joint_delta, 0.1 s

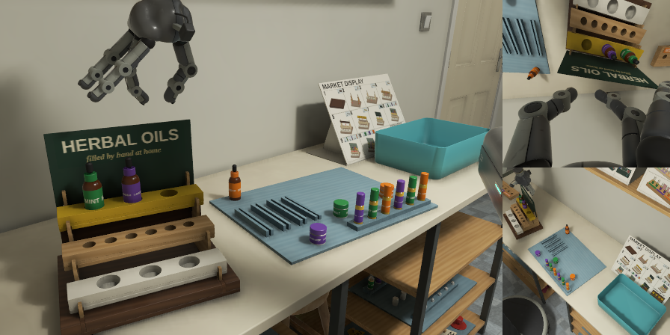R joints 17 33 21 82 -37 65 -63, 734 -54 342, 22 -8 -97, 58 81 7, 31, tips 0 -28 176, 30 123 158, 0 26 178, -30 123 158. Torso joints 818. Base. Camera 297 629 475, 32 -89 -34, -94 -34 0

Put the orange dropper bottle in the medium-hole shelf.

R550489502524515469450499t500500500i500502498m500500500r500501499 B500500500
